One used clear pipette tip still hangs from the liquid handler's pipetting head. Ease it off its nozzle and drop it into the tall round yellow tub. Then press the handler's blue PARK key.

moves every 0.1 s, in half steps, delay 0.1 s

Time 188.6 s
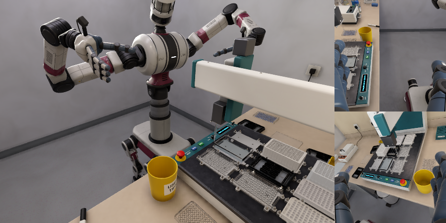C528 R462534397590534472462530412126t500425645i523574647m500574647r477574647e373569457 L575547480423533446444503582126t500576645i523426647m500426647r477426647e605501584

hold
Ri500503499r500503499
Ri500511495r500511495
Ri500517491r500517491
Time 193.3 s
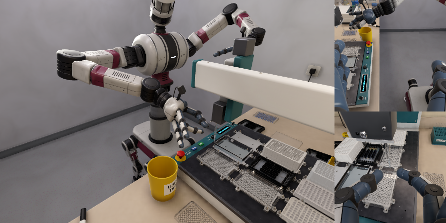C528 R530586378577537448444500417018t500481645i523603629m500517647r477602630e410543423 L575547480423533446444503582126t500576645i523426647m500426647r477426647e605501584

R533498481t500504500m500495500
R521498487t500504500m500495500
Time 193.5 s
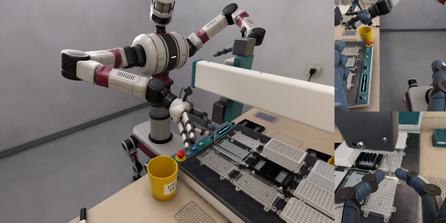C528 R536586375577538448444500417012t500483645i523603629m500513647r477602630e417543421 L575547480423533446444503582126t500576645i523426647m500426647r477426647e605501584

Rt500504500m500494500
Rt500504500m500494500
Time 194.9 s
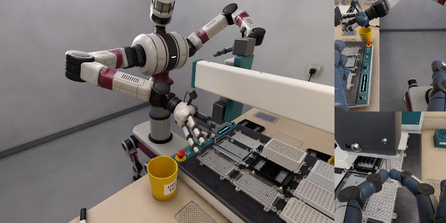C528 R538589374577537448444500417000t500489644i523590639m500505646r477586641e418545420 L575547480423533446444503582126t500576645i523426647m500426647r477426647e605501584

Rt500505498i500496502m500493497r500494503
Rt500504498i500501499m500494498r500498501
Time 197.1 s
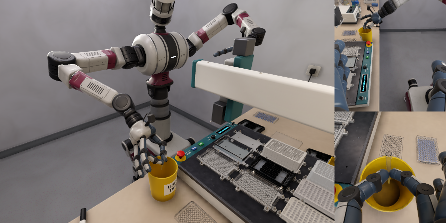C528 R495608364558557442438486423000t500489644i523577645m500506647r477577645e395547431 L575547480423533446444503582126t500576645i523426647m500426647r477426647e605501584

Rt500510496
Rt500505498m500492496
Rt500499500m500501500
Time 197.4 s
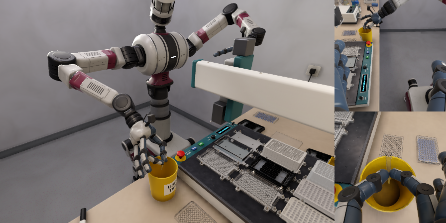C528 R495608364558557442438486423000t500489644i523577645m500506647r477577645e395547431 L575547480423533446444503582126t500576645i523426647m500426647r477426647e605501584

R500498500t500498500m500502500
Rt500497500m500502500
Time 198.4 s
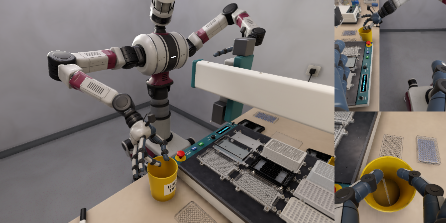C528 R495607364558557442438486423020t500480645i523598633m500518647r477597633e395547431 L575547480423533446444503582126t500576645i523426647m500426647r477426647e605501584

Ri500502498r500504496
Ri500501499
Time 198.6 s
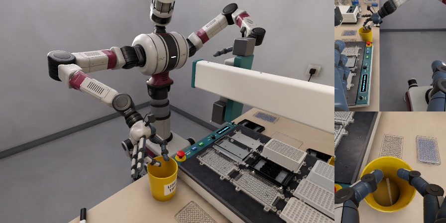C528 R495607364558557442438486423020t500480645i523602630m500518646r477601631e395547431 L575547480423533446444503582126t500576645i523426647m500426647r477426647e605501584

hold
Ri500503497r500504496
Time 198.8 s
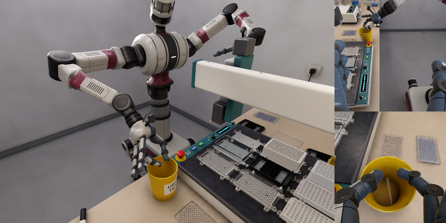C528 R495607364558557442438486423020t500480645i523600631m500518646r477599632e395547431 L575547480423533446444503582126t500576645i523426647m500426647r477426647e605501584

Rm500501500r500504496
R503494503t500491500m500509500
R508488509t500483500m500518500
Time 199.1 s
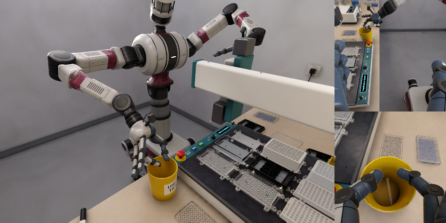C528 R495607364558557442438486423020t500480645i523601631m500518646r477599632e395547431 L575547480423533446444503582126t500576645i523426647m500426647r477426647e605501584

R521478521497496503500t500481500m500518500
R535472536494490506500
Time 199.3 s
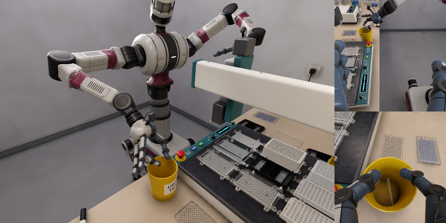C528 R496606365558557442438486423034t500474645i523600631m500525647r477599633e395546432 L575547480423533446444503582126t500576645i523426647m500426647r477426647e605501584

R549478551491484510500m500506500r500504496
R559494562487478515500
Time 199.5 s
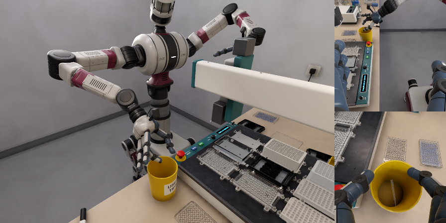C528 R499603368559557443441483421054t500464645i523600631m500535647r477598633e396545431 L575547480423533446444503582126t500576645i523426647m500426647r477426647e605501584

R562506565484474518500
R562512565484472518500
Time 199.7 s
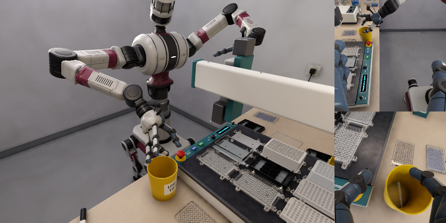C528 R505602375560558445448476418059t500461645i523600631m500537647r477598633e399543429 L575547480423533446444503582126t500576645i523426647m500426647r477426647e605501584

R560518564486470519500r500504496
R558524564486472519500e556484475
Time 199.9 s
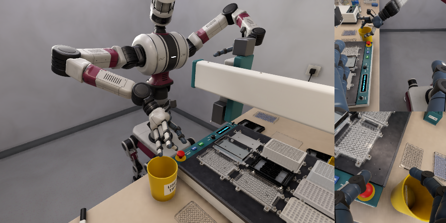C528 R512604382562559447458468415059t500460645i523600631m500538647r477598633e404540427 L575547480423533446444503582126t500576645i523426647m500426647r477426647e605501584

R550536555487476515500e553498476
R538550541490482512500e547510477
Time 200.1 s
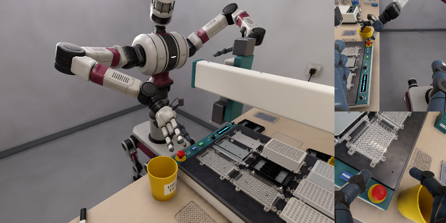C528 R518606389563560451470461413060t500460645i523600631m500538647r477598633e410538424 L575547480423533446444503582126t500576645i523426647m500426647r477426647e605501584

R522552523494488506500r500504496
R510542509
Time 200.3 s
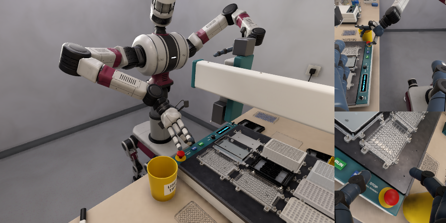C528 R523611393563561453478456413060t500460645i523600631m500538647r477598633e415539422 L575547480423533446443503582126t500576645i523426647m500426647r477426647e605501584

R501532502
R500524500
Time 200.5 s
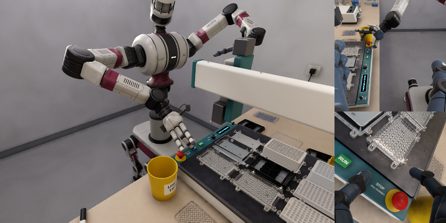C528 R524616395564561453480455413060t500460645i523600631m500538647r477598633e418541420 L575547480423533446444503582126t500576645i523426647m500426647r477426647e605501584

R498514499r500504496
R498506499
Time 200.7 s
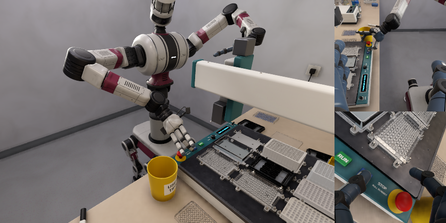C528 R524619395564561453480455413060t500460645i523600631m500538647r477598633e418543420 L575547480423533446444503582126t500576645i523426647m500426647r477426647e605501584

hold
hold
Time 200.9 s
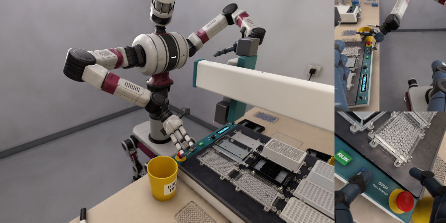C528 R524619395564561453480455413059t500461645i523600631m500538647r477597634e418543420 L575547480423533446444503582126t500576645i523426647m500426647r477426647e605501584

Rr500504496
hold
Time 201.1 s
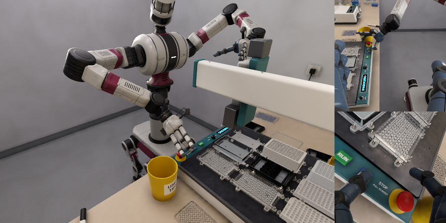C528 R524619395564561454480455413059t500461645i523600631m500538647r477597634e418543420 L575547480423533446444503582126t500576645i523426647m500426647r477426647e605501584

R500500500t500494500m500505500
R500490500t500484499m500513500
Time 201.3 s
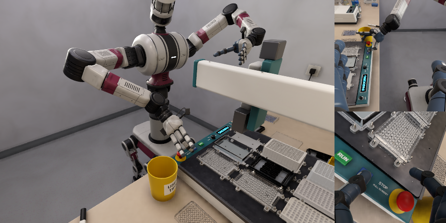C528 R524619395564561454480455413059t500461645i523600631m500538647r477597634e418543420 L575547480423533446444503582126t500576645i523426647m500426647r477426647e605501584

R498474501t500477498m500518500r500504497
R492452506500502500500t500476498
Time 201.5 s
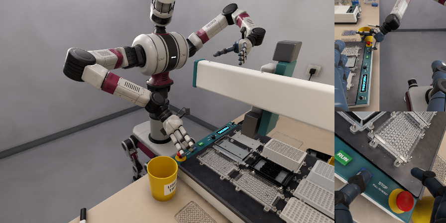C528 R524618394564561454480455413067t500457645i523600631m500542647r477597634e418543420 L575547480423533446444503582126t500576645i523426647m500426647r477426647e605501584

R483434514501504496500t500489499
R464428531502508492500t500499500r500504496
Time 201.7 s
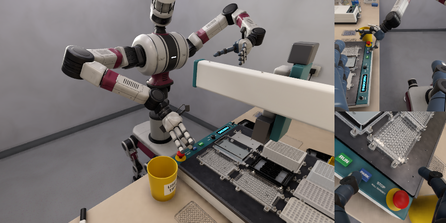C528 R523614395564561453479455413093t500442644i523600631m500553647r477598633e416540421 L575547480423533446444503582126t500576645i523426647m500426647r477426647e605501584

R447430543505512491500t500504501
R444440546505514491500r500504497
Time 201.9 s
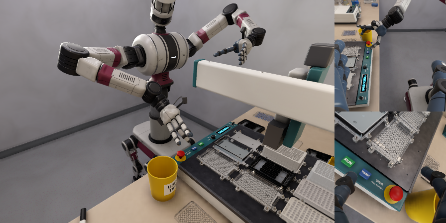C528 R520606398564560452476456413099t500439644i523600631m500556647r477600632e410538424 L575547480423533446444503583126t500576645i523426647m500426647r477426647e605501584

R452452542505512491500r500503498
R466468529504508493500r500503497
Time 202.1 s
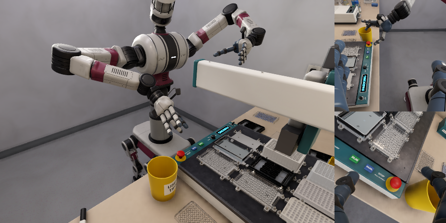C528 R514599403564559450470459414097t500442644i523600631m500556647r477600632e401540428 L575547480423533446444503583126t500576645i523426647m500426647r477426647e605501584

R480480517501506496500
Rr500502498
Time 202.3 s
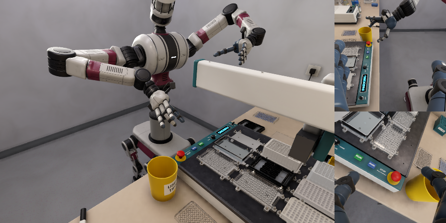C528 R510595406564558449466461414096t500442645i523600631m500556647r477602630e395543432 L575547480423533446444503583126t500576645i523426647m500426647r477426647e605501584

R499498502
hold
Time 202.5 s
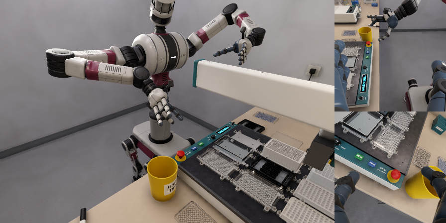C528 R509594407563557448465461415096t500442645i523600631m500556647r477600632e394544432 L575547480423533446444503582126t500576645i523426647m500426647r477426647e605501584

hold
hold
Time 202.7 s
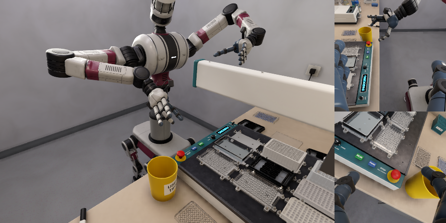C528 R509594407563557448465461415096t500442645i523600631m500556647r477601631e394544432 L575547480423533446444503582126t500576645i523426647m500426647r477426647e605501584

hold
hold
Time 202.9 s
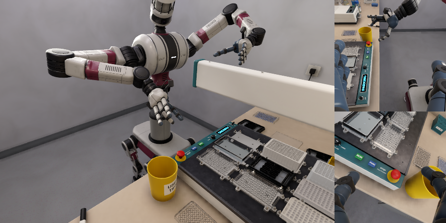C528 R509594407563557448465461415096t500442645i523600631m500556647r477601631e394544432 L575547480423533446444503582126t500576645i523426647m500426647r477426647e605501584

hold
hold
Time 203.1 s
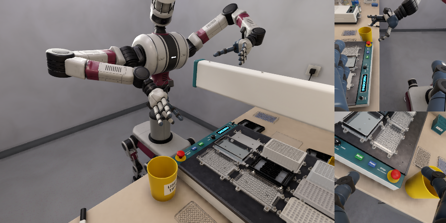C528 R509594407563557448465461415096t500442645i523600631m500556647r477601631e394544432 L575547480423533446444503582126t500576645i523426647m500426647r477426647e605501584

hold
hold
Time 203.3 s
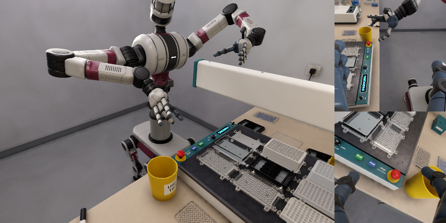C528 R509594407563557448465461415096t500442645i523600631m500556647r477601631e394544432 L575547480423533446444503582126t500576645i523426647m500426647r477426647e605501584

hold
hold
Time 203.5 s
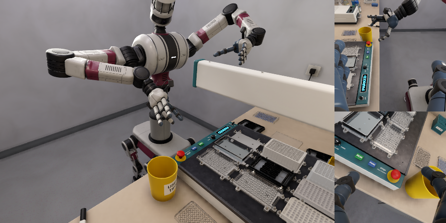C528 R509594407563557448465461415096t500442645i523600631m500556647r477601631e394544432 L575547480423533446444503582126t500576645i523426647m500426647r477426647e605501584

hold
hold
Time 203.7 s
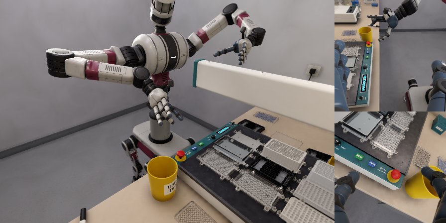C528 R509594407563557448465461415096t500442645i523600631m500556647r477601631e394544432 L575547480423533446444503582126t500576645i523426647m500426647r477426647e605501584

hold
hold
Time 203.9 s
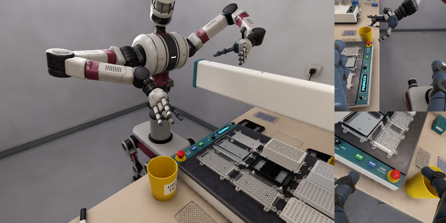C528 R509594407563557448465461415096t500442645i523600631m500556647r477601631e394544432 L575547480423533446444503582126t500576645i523426647m500426647r477426647e605501584

hold
hold
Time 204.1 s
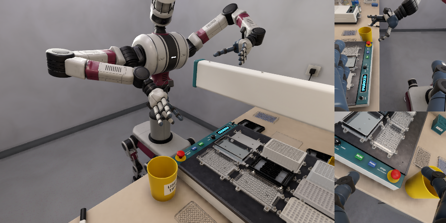C528 R509594407563557448465461415096t500442645i523600631m500556647r477601631e394544432 L575547480423533446444503582126t500576645i523426647m500426647r477426647e605501584

done
